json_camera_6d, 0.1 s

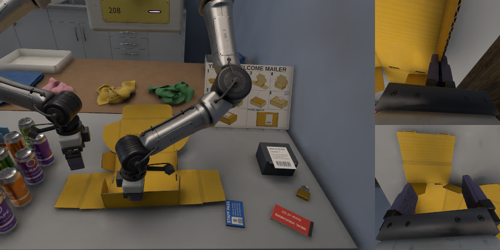R -344 93 732, -6 80 59, -32 -58 75, 86. L -155 212 703, -7 80 60, 8 60 -80, 3. Base. Camera 664, 6 -81 -59
{"right": {"position": [-0.344, 0.093, 0.732], "rotation": [-0.947, 0.143, -0.287, -0.316, -0.576, 0.754], "gripper": 0.086}, "left": {"position": [-0.155, 0.212, 0.703], "rotation": [0.995, 0.012, 0.104, 0.076, 0.599, -0.797], "gripper": 0.003}, "base": [0.000, 0.000, 0.000]}

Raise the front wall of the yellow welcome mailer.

{"right": {"position": [-0.344, 0.093, 0.732], "rotation": [-0.947, 0.143, -0.287, -0.316, -0.576, 0.754], "gripper": 0.086}, "left": {"position": [-0.133, 0.214, 0.710], "rotation": [0.970, -0.093, 0.225, 0.235, 0.589, -0.773], "gripper": 0.000}, "base": [0.000, 0.000, 0.000]}
